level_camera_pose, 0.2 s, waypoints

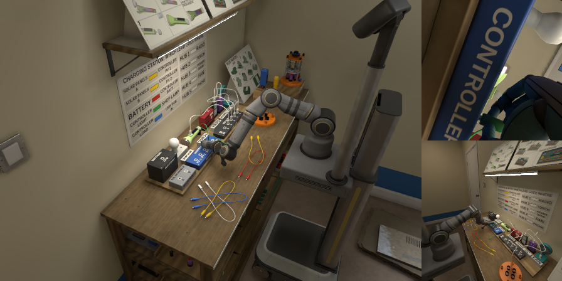R -12 939 1247, 7 39 92, -99 -12 13, 0, tips 13 29 90, 16 46 92, 6 37 52. Base. Camera 1002, 0 60 80, 100 0 0
R497735562507539592401488513000t500500500i500500500m500500500 B500500500

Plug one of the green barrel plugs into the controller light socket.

R497737562507539592401489513000t506523485i505479483
